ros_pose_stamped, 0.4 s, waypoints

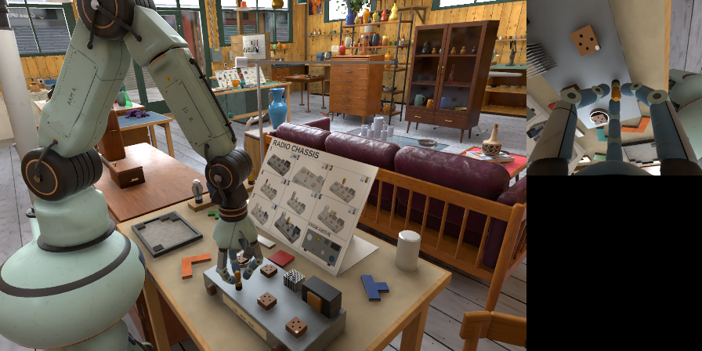R 237 -317 94, 0 1 -100, -69 73 1, 18, tips 0 -16 147, 16 10 147, -14 8 146. Base. Camera -58 -817 565, 56 74 -38, 78 -62 -5
pose: {position: {x: 0.2369, y: -0.3168, z: 0.0938}, orientation: {x: -0.370, y: 0.929, z: 0.005, w: 0.000}}
gripper: {position: 0.0182}
thumb: {thumb_x: 0.0000, thumb_y: -0.0162, thumb_z: 0.1466}
index: {index_x: 0.0160, index_y: 0.0105, index_z: 0.1472}
middle: {middle_x: -0.0136, middle_y: 0.0084, middle_z: 0.1464}
base: {forward: 0.0000, left: 0.0000, turn_left: 0.000}

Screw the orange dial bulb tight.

pose: {position: {x: 0.2343, y: -0.3173, z: 0.0937}, orientation: {x: -0.632, y: 0.775, z: 0.004, w: -0.001}}
gripper: {position: 0.0198}
thumb: {thumb_x: 0.0000, thumb_y: -0.0182, thumb_z: 0.1466}
index: {index_x: 0.0160, index_y: 0.0095, index_z: 0.1472}
middle: {middle_x: -0.0153, middle_y: 0.0093, middle_z: 0.1464}
